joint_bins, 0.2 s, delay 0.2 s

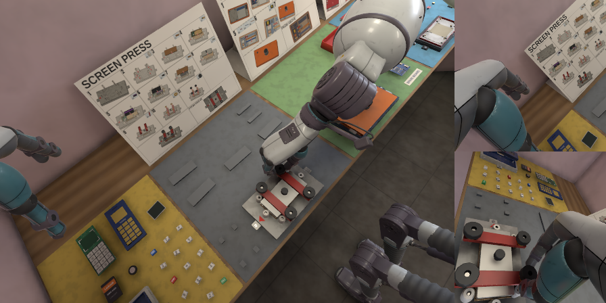R joints 133 20 -95 123 67 -58 49, 525 206 71, -1 -1 -100, 46 89 -2, 11, tips 22 36 153, 25 79 155, 9 56 79. L joints 20 107 31 89 113 -67 -10, 703 583 326, 0 0 -100, -95 30 0, 119, tips 21 14 152, 30 -130 154, 6 -130 154. Torso joints 283. Camera 395 442 648, 41 -26 -88, -68 -72 -10

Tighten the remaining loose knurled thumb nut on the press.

128 125 127 129 123 119 149 0 128 128 128 128 128 128 128 128 128 127 128 128 128 128 129 128 255 128 128 128 128 128 128 128 128 128 130
